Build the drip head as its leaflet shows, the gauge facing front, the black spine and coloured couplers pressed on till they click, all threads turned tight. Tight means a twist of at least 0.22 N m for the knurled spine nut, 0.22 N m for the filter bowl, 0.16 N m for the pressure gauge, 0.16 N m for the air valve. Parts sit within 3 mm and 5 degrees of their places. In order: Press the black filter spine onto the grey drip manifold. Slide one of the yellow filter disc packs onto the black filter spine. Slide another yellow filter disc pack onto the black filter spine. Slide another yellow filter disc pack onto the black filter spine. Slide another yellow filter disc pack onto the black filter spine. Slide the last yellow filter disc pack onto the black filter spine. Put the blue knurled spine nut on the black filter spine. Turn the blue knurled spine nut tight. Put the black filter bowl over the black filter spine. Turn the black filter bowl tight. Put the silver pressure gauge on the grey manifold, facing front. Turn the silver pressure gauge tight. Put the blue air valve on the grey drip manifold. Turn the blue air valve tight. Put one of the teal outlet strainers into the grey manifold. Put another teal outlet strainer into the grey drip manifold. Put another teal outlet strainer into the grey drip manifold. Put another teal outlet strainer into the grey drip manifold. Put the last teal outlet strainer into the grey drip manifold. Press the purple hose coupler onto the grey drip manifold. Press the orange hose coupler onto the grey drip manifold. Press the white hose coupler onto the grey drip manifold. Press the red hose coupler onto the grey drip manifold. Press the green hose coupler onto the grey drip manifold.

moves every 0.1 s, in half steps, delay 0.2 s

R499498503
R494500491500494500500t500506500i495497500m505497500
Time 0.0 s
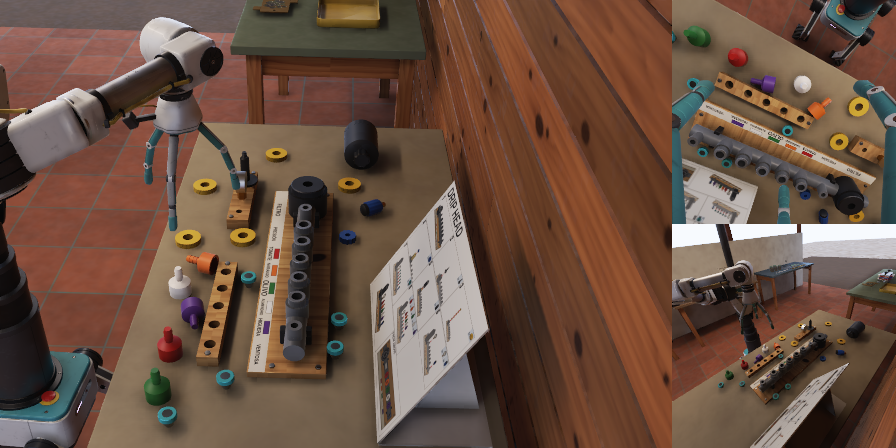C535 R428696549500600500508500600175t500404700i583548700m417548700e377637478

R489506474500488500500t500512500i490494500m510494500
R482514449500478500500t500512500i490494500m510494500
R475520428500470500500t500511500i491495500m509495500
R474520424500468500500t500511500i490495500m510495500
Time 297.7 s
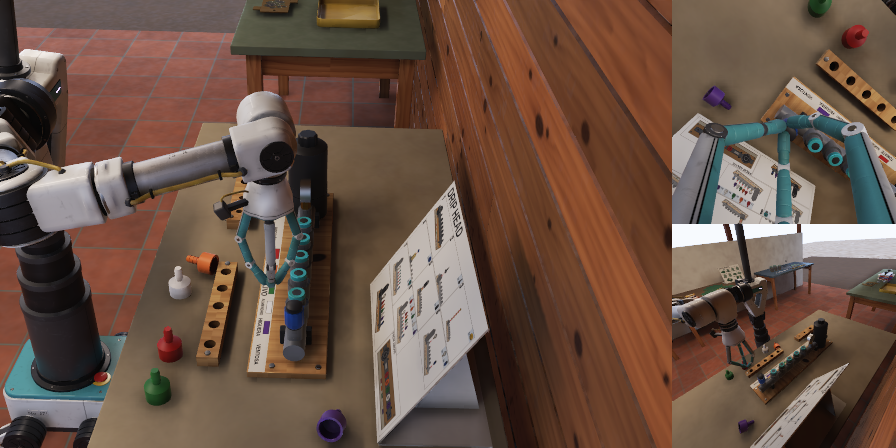C535 R468706490500600500490500599004t500496698i510505700m491505700e385651466

R499494509 B491452500
B492460500
B494469500
B496480500
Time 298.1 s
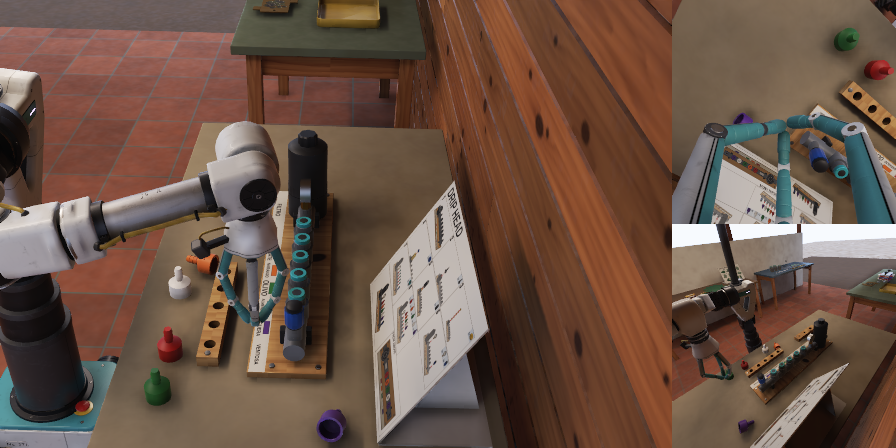C535 R464706472500600501490499599004t500496698i510505700m491505700e381651445

B498492500
hold
hold
hold
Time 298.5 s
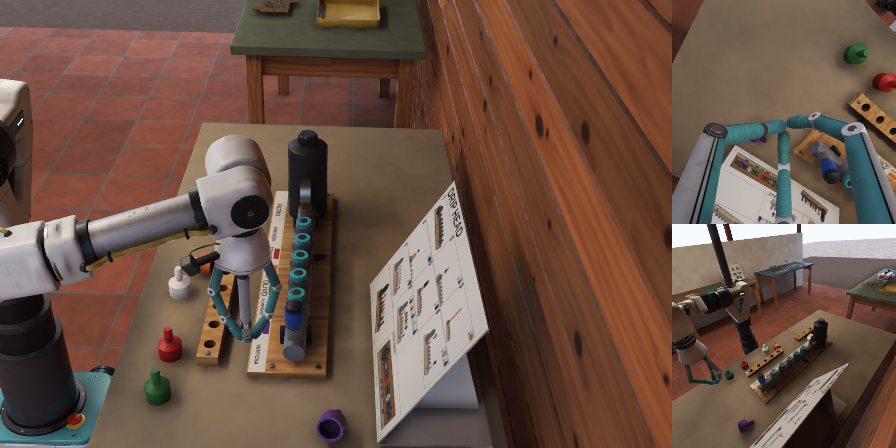C535 R463706467500600500490500599004t500496698i510505700m491505700e380650441

hold
hold
R503500501497480499500t500490501i502502500m498502500 B500500500
R510502509492458501500t500485501i507504500m493504500
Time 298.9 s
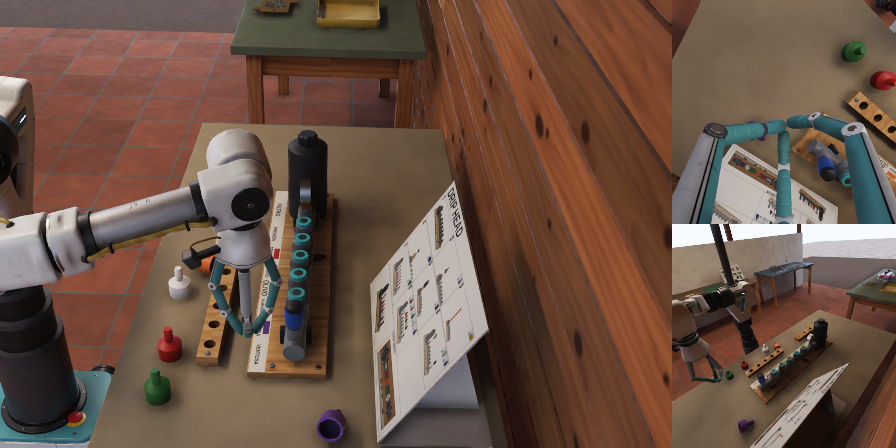C535 R463705468500600500489500599005t500496698i510505700m491505700e380651440

R519504516486430502500t500487501i507504500m493504500
R525506518483412505500
R526508517481400508500t500498500
R526510517480396510500e534490525
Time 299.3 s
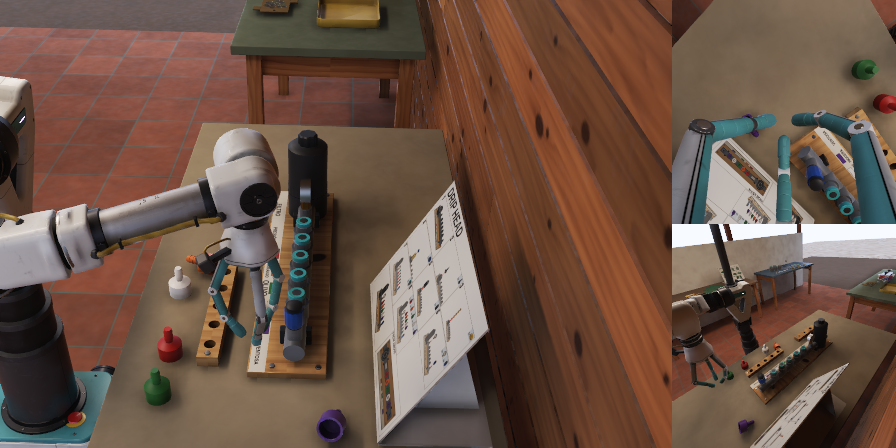C535 R467707469500600492447507585025t500481700i517509700m484509700e384650443

R529510518481394512500e537490528
R529508518481394516500e536486531
R529508518480394519500
R527510519481394523500
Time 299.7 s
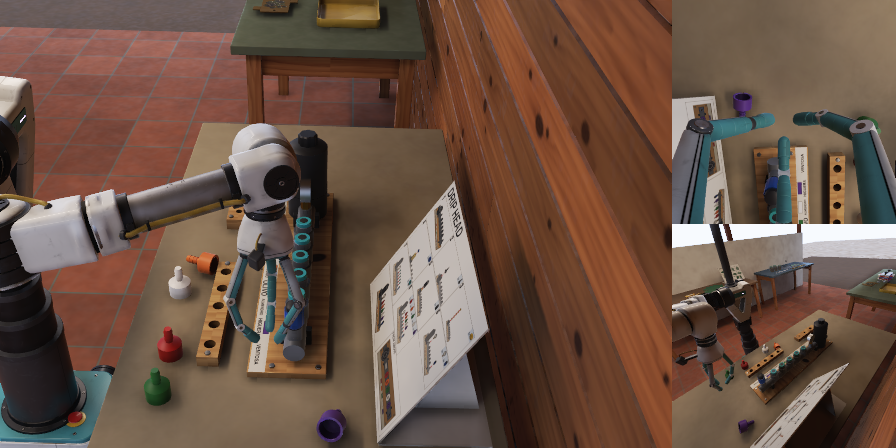C535 R473709471500598480406507534026t500481700i517509700m483509700e391647448

R527510519480396525500
R529510518480398530500
R529510518480398532500
R529510518479398534500
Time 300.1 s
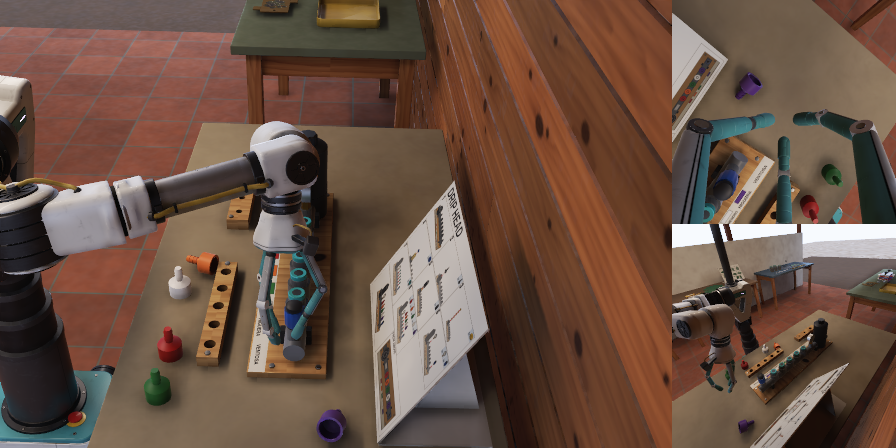C535 R478711474500595469405490470026t500481700i517509700m483509700e398646455

R527510519480400536500e532494537
R527510519480400541500e537492543
R529510518479402543500e534496542
R529510518479404545500e536494546
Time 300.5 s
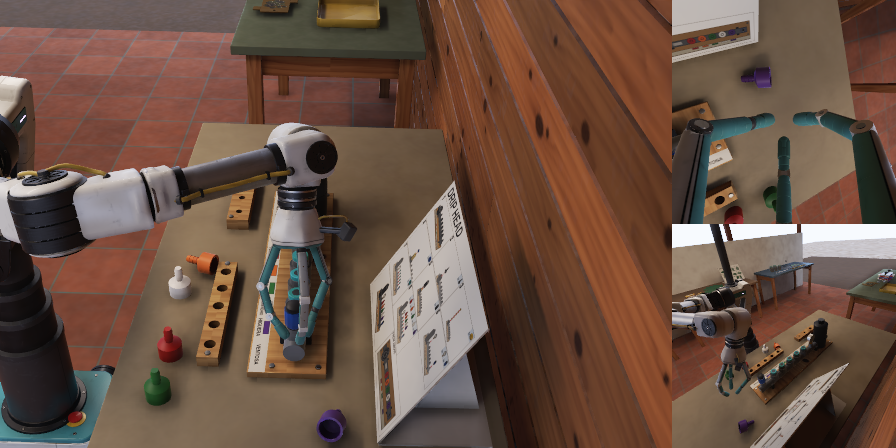C535 R483713476501591459439468428026t500481700i517509700m483509700e404644462

R526512517479406550500e536500546
R528512517480406551500e533502545
R528516517479408554500
R529520518479410556500
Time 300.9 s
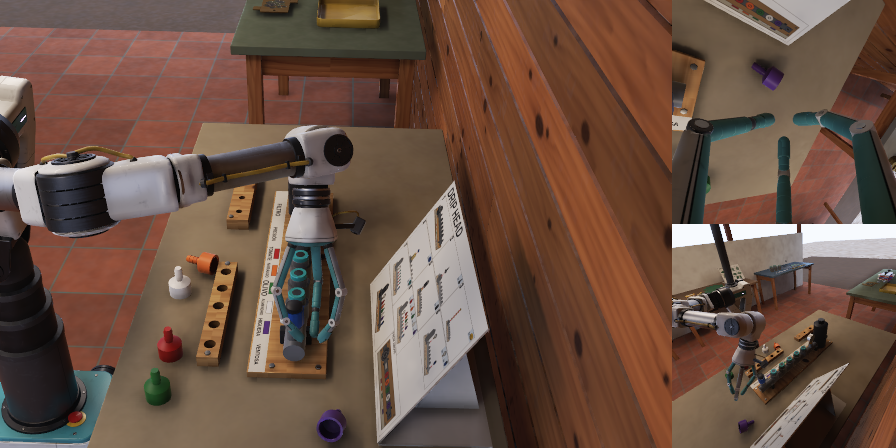C535 R490715478502585447509447415026t500481700i517509700m483509700e411643470

R529526518479412560500
R529536518478414563500
R528556517479416565500
R528574515479418565500
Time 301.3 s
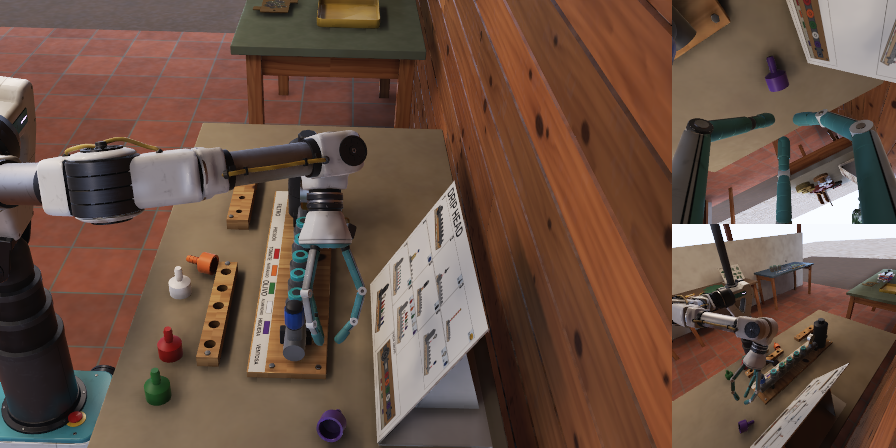C535 R495720480502579439563451439026t500481700i517509700m483509700e417645479

R522600513481430560500
R518618508484444550500
R510612504489464532500
R505588502495480515500
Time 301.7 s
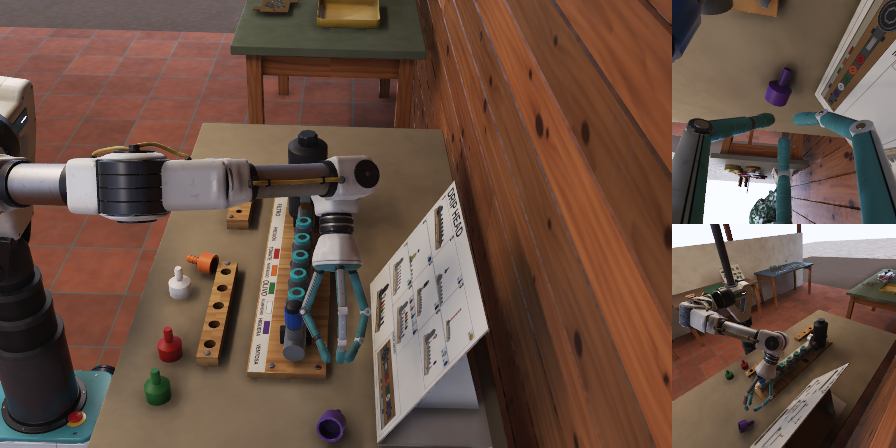C535 R500739481502572430597480483026t500481700i517509700m483509700e424654489

R499550503
hold
hold
hold
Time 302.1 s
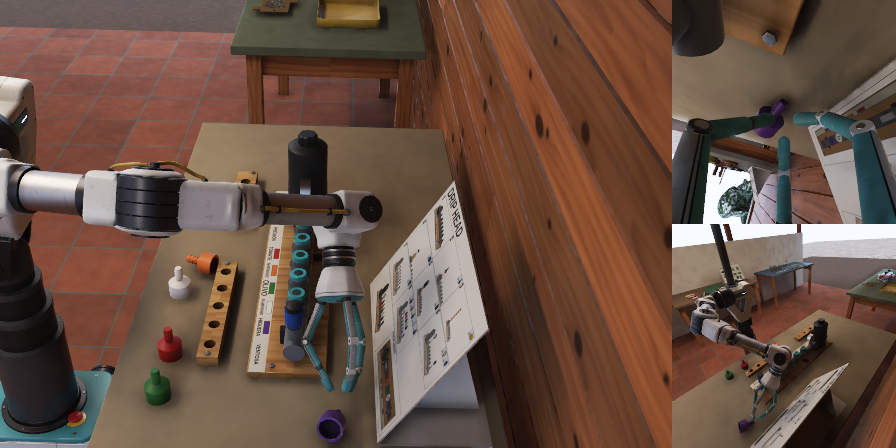C535 R501748481503571430598484488026t500481700i517509700m483509700e426661491

hold
hold
R496496502
hold
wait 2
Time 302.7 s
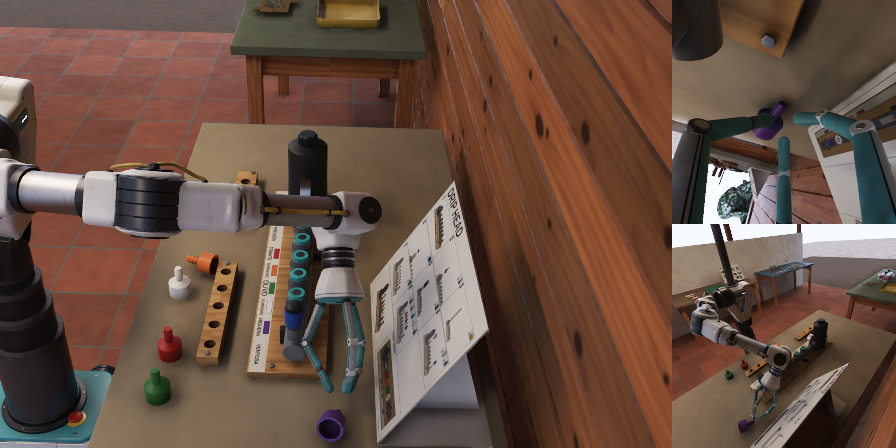C535 R500748481504571430598484488026t500481700i517509700m483509700e426661491

Rt500491500i495497500m505497500
hold
Rt500491500
Rt500493500i498499500
hold
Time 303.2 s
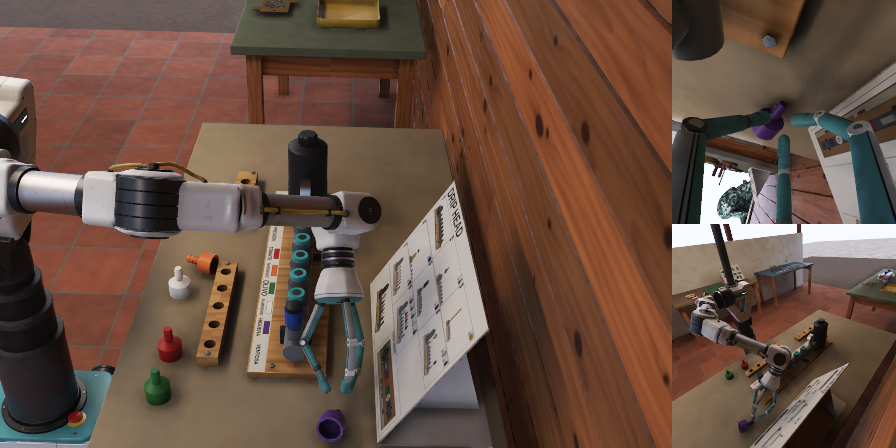C535 R500748481504571430598484488025t500472700i512507700m488507700e426661491

hold
hold
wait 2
R500514485500506500500
R504532468500512500500
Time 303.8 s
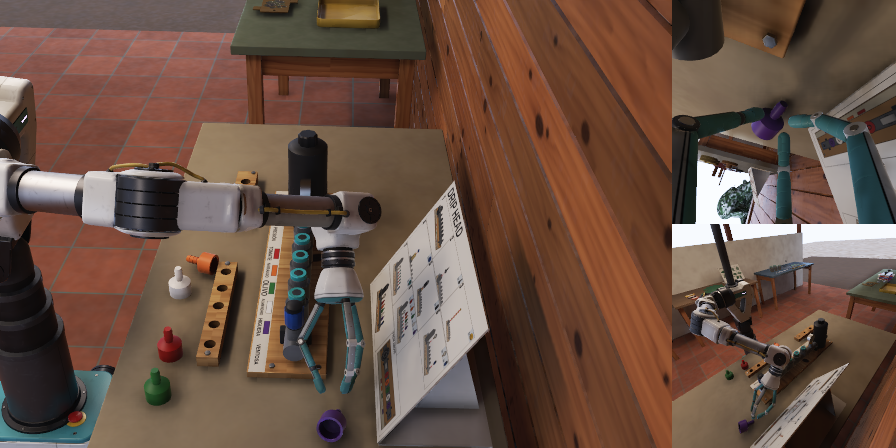C535 R500748481503571430598484488027t500466700i511506700m488507700e426661491

R507544458501516502500
R506542461500514500500
R501526476500510500500
hold
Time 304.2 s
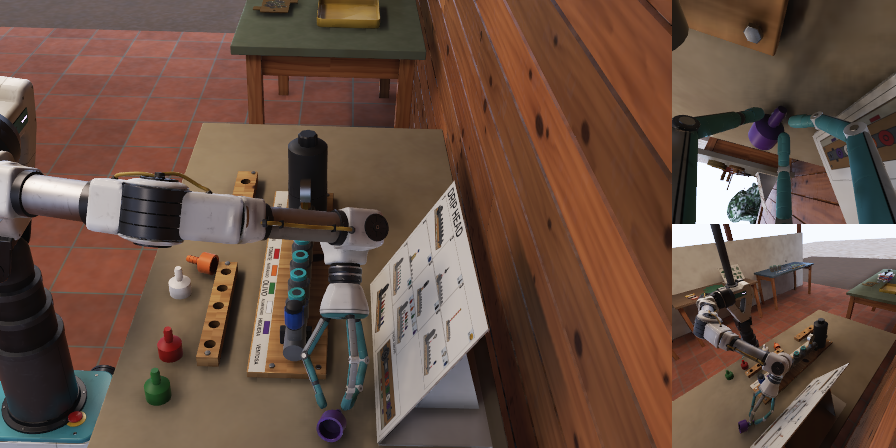C535 R501756474497571430597484479027t500466700i511506700m488507700e427667492

hold
hold
Rt500514500i498499500m502499500
Rt500514501
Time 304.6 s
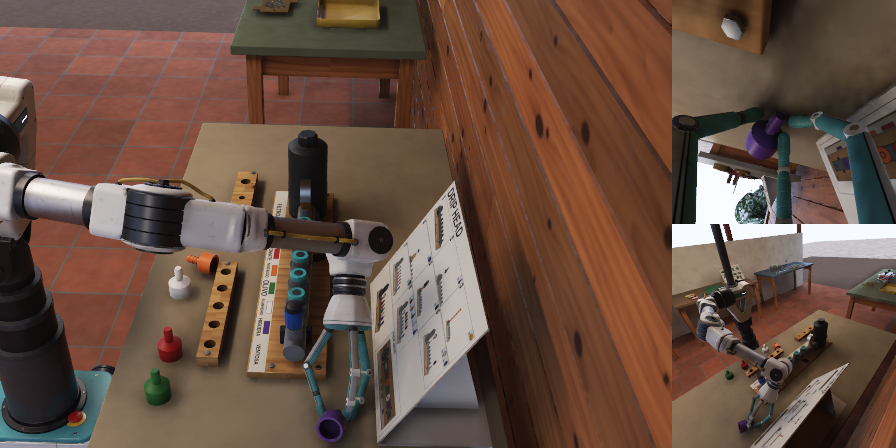C535 R501757473496571430596484478027t500467700i511506700m488507700e428669493

Rt500514501
Rt500515499
Rt500517498
Rt500518497i499497499m501498500
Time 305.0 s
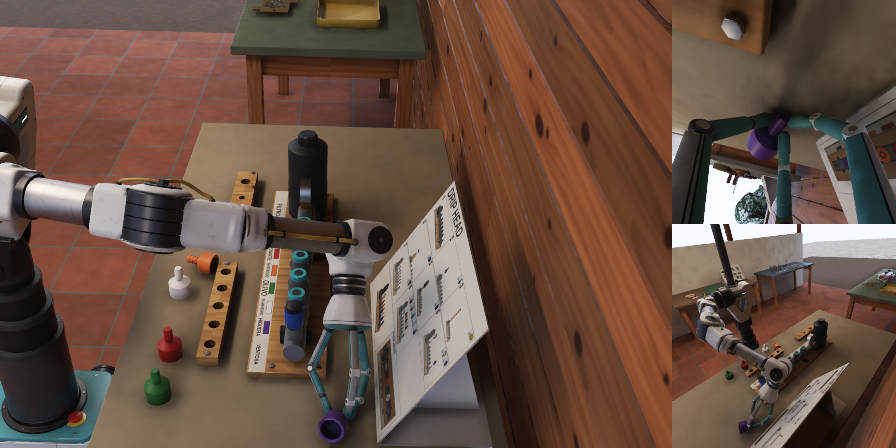C535 R501757473496571430596484478015t500482701i510507700m490507700e428669493

Rt500520495i499492498m501494499
Rt500523492i498487497m501489498
Rt500526490i498482496m501484497
Ri497477494m501480496
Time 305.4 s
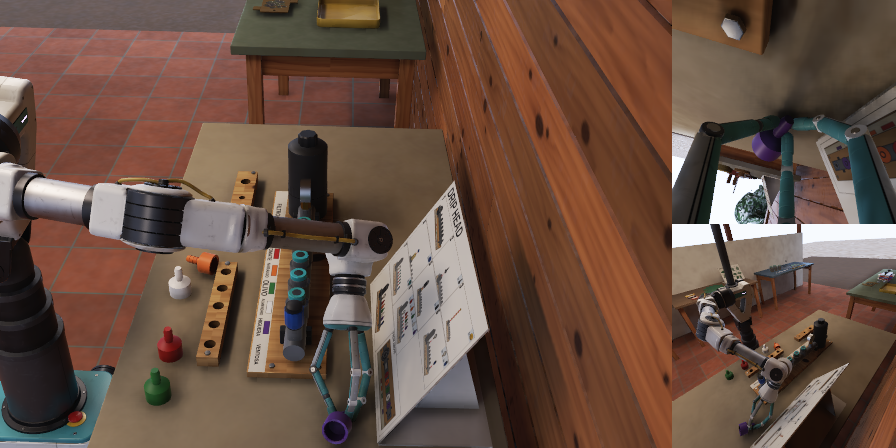C535 R501757473496571430596484478015t500488701i510511700m490511700e428669493

hold
hold
R498470501t500511496i499494499m500495499
R499438503t500518493i499490499m501491499
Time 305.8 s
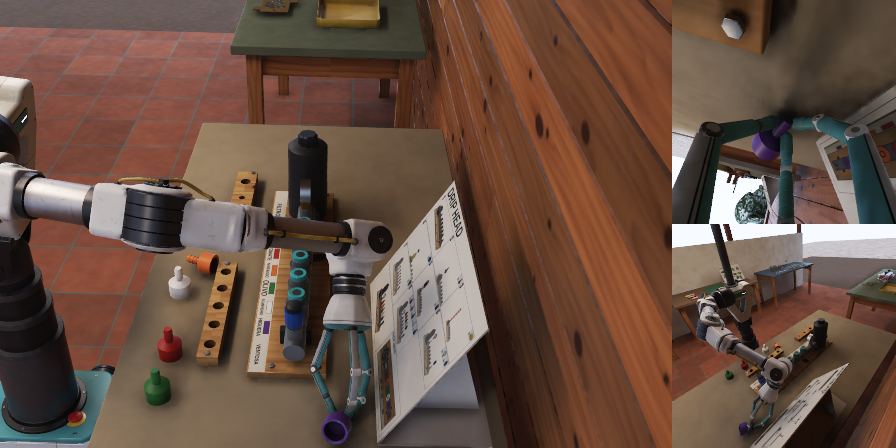C535 R501757473496571430596484478014t500488702i510510700m490509700e428669493

R497396503501500497500t500524490i499486498m501488498
R493370509504500494500t500526489i498482497m501484497
R488352513510502487500i497477496m501480496
R483348522518504480500t500526489i494475494m502477495
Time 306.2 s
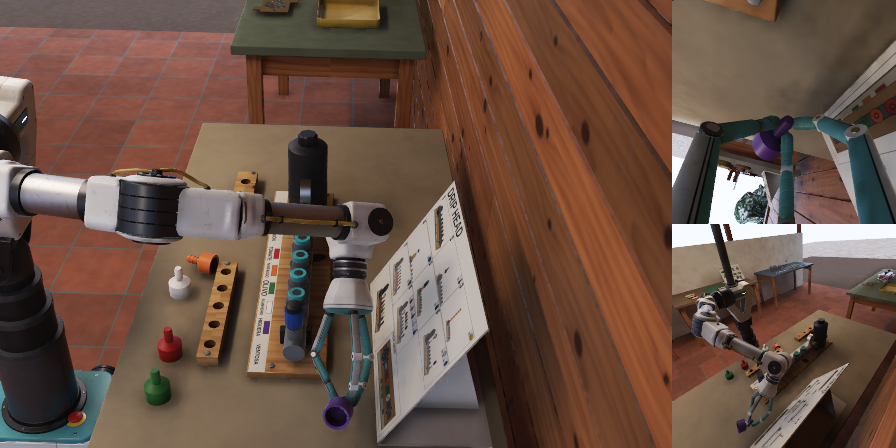C535 R501742474497572431596483478014t500489701i511511701m490510700e425660489

R475352534532506468500
R466360548545510456500e420422403
R456380561557512444500
R449406572569514435500
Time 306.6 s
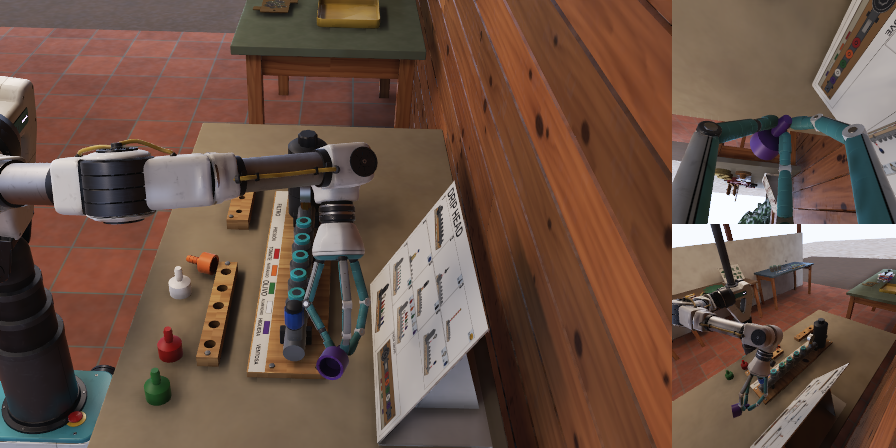C535 R499717480510582444591470471013t500486701i510508701m490507700e414643476

R447438578579516433500
R445464578586518435500
R446488580590516440500
R445504583591514442500e371592390
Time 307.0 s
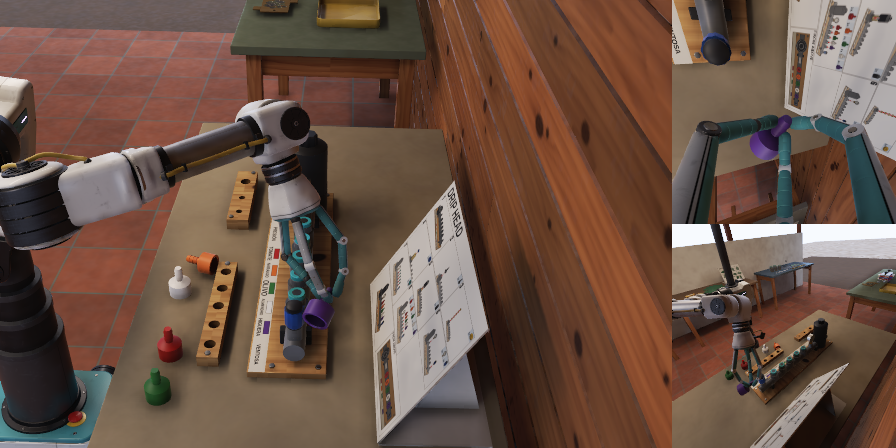C535 R491704498547587487568455442013t500486701i509508701m490507700e393643452

R447518582594512445500e367598405
R448528584596510448500
R453544575589506458500
R461556568576502465500
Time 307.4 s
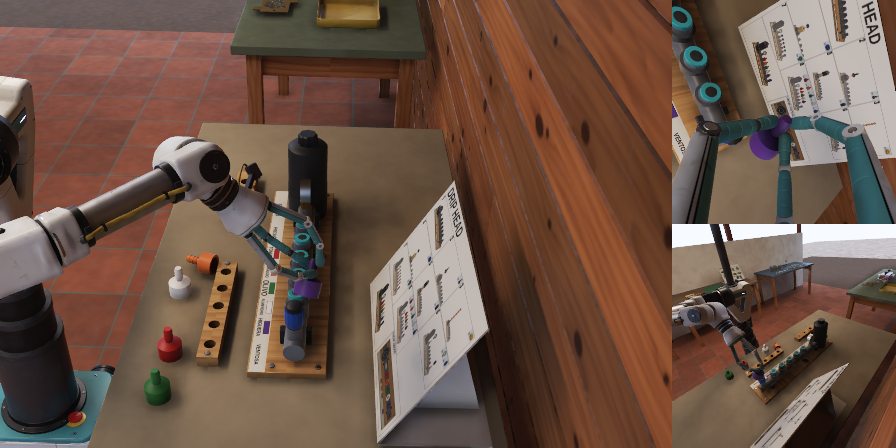C535 R484705514574562525549476416013t500486701i509508701m490507700e370659434

R467566557562498471500
R474572543542496481500
R481564527524496490500
R491540515
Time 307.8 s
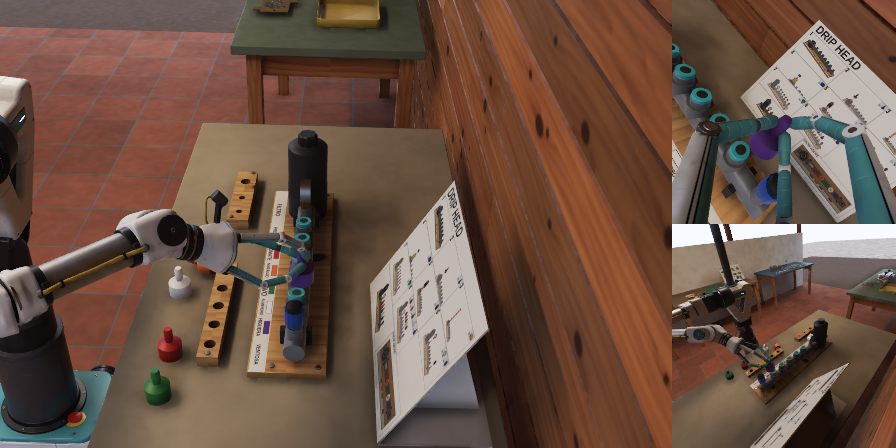C535 R480714524582538542547496412013t500486701i509508701m490507700e360671430

hold
R498502505502500499500
hold
hold
